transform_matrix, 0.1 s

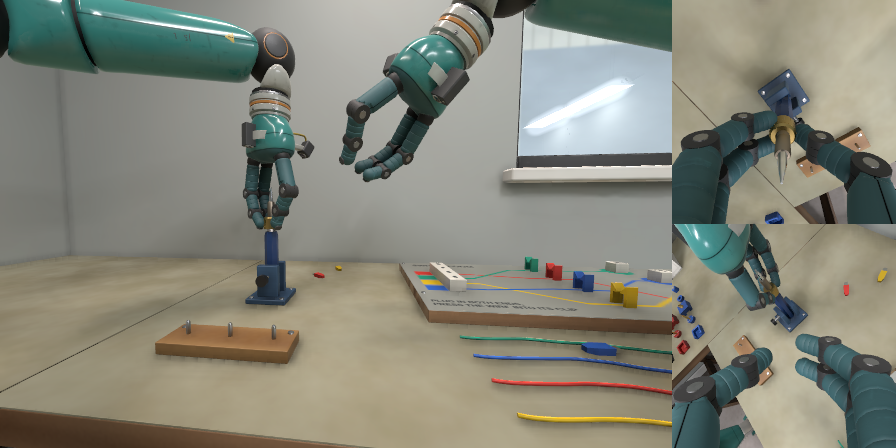R 515 19 184, 19 65 -74, 75 -58 -32, 19, tips 0 -19 146, 12 18 147, -12 17 146. L 556 155 108, 0 1 -100, -61 -79 -1, 11, tips 0 16 145, 12 -14 146, -12 -11 146. Base. Camera 188 11 123, 99 12 -6, 12 -99 0
right matrix: 0.635 0.750 0.186 0.515 0.497 -0.580 0.646 0.019 0.592 -0.317 -0.741 0.184; gripper: 0.019; thumb: 0.000 -0.019 0.146; index: 0.012 0.018 0.147; middle: -0.012 0.017 0.146
left matrix: 0.794 -0.608 -0.003 0.556 -0.608 -0.794 0.012 0.155 -0.009 -0.008 -1.000 0.108; gripper: 0.011; thumb: 0.000 0.016 0.145; index: 0.012 -0.014 0.146; middle: -0.012 -0.011 0.146
base: 0.000 0.000 0.000

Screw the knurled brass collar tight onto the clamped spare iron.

right matrix: 0.634 0.750 0.186 0.515 0.497 -0.580 0.646 0.019 0.592 -0.318 -0.740 0.184
left matrix: 0.427 -0.904 -0.008 0.556 -0.904 -0.428 0.008 0.154 -0.011 0.003 -1.000 0.107; gripper: 0.000; thumb: 0.000 0.004 0.140; index: 0.012 -0.002 0.141; middle: -0.012 -0.002 0.142
